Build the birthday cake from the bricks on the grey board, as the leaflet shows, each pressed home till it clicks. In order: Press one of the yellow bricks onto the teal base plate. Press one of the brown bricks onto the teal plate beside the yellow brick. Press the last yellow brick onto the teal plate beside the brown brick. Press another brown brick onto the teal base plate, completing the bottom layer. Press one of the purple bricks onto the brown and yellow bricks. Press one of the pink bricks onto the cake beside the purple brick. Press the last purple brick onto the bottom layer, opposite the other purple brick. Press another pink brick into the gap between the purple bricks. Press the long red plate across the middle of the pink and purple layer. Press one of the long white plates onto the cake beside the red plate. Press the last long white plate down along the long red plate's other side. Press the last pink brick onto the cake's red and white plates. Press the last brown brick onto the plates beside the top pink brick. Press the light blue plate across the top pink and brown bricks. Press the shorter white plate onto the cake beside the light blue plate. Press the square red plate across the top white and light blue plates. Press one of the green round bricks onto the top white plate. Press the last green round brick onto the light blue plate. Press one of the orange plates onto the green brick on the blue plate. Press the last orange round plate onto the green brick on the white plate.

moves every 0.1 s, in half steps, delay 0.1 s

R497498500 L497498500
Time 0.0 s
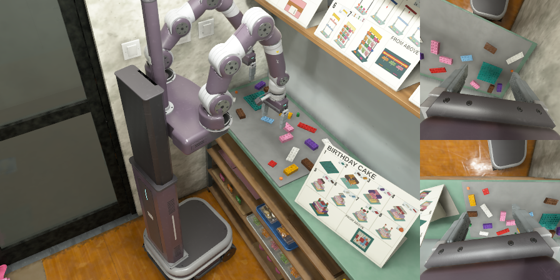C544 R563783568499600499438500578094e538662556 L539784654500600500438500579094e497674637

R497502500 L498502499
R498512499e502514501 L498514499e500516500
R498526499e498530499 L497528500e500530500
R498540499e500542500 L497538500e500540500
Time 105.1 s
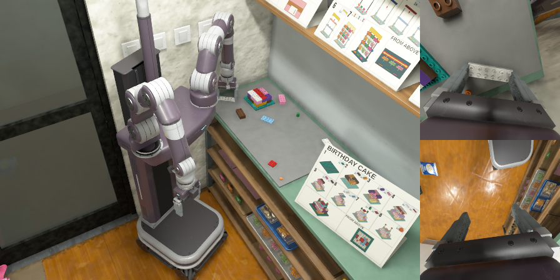C544 R473816486499600501562500578094e455696509 L521846686500600500402500519089e514721670

L499484497
L503466499501502498500
L522446498500512500500
L546434497500524500500
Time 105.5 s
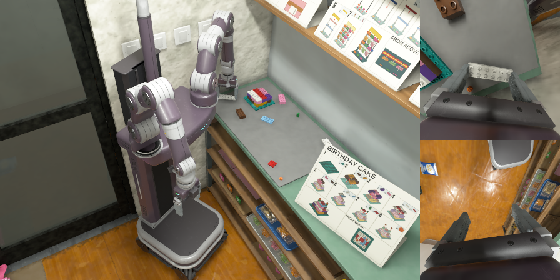C544 R473816486499600500562500578094e455696509 L522841686501600500402501520089e513718669

L572436497500536500500
L594444497500546500500
L602466499500550500500
L602488499498552499500
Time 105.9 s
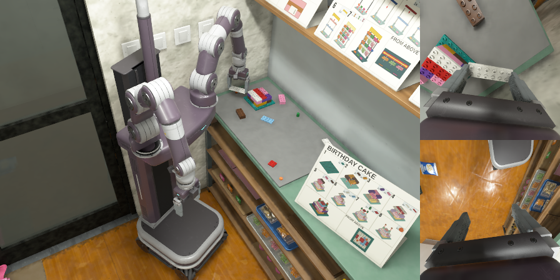C544 R473816486499600501562500578094e455696509 L538829686500600501412499547089e519709660

L604498499498552499500
L602500499501552498500
L596500498501548498500
L585502498501542498500
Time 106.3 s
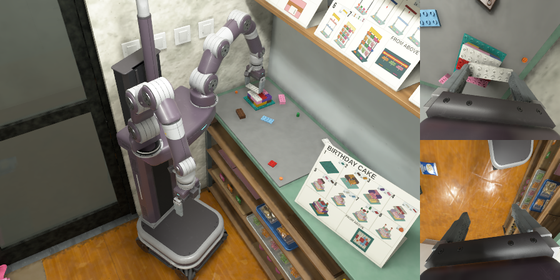C544 R473816486499600501562500578094e455696509 L560829686499600500436499577089e531713657

L564504498499532497500
L542506498499522497500
L520506498501512498500
L506504500
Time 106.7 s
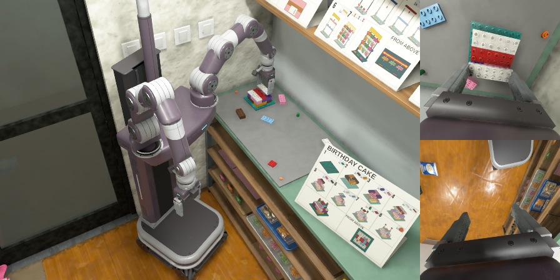C544 R473816486499600501562500578094e455696509 L572830686500600500453500588089e538719656

hold
hold
hold
L498504499
L500510500
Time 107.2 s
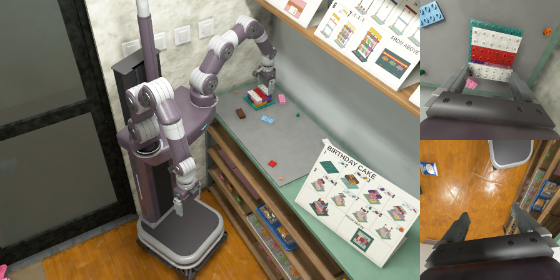C544 R473816486499600501562500578094e455696509 L573831686500600500454500589089e539719656

L500510500
L498508499
L494506498
L494502498
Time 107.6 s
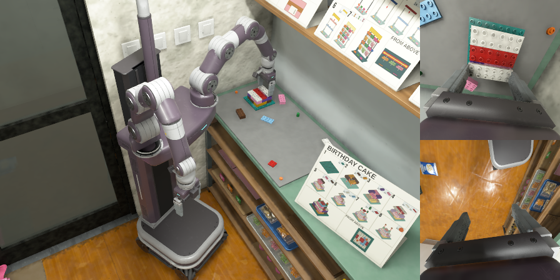C544 R473816486499600501562500578094e455696509 L573833686500600500454500589089e540721657

L496502498
hold
hold
L498500499
hold
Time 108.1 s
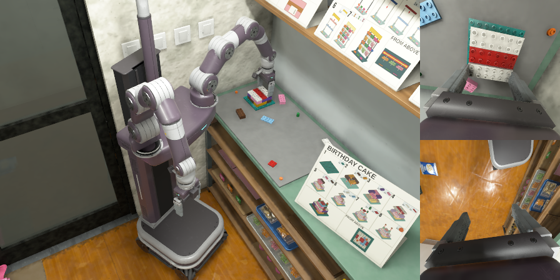C544 R473816486499600501562500578094e455696509 L573834686500600500454500589089e540722657

L494500498
L493500497
hold
L494500498
hold
L496502498
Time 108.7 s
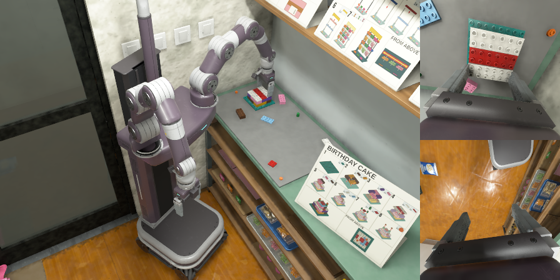C544 R473816486499600501562500578094e455696509 L572834686501600500454500589089e540721657

L498510499
L498518499
L498526499
L498532499
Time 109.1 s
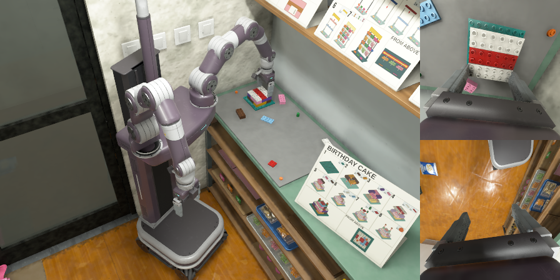C544 R473816485499600501562500578094e455696509 L572834686501600501454500589089e540722658

L498532499
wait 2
L496532498
L496534498
L496534498498500504500
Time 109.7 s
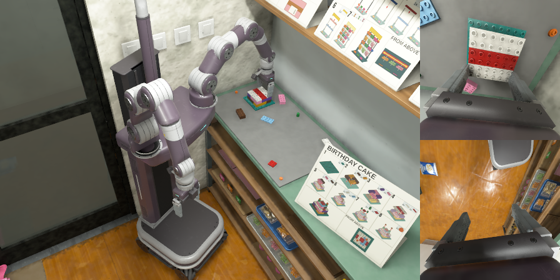C544 R472817485499600501562500578094e455696509 L572835686501600500454500589089e540723658

hold
hold
hold
L498516499
L498502499499502502510
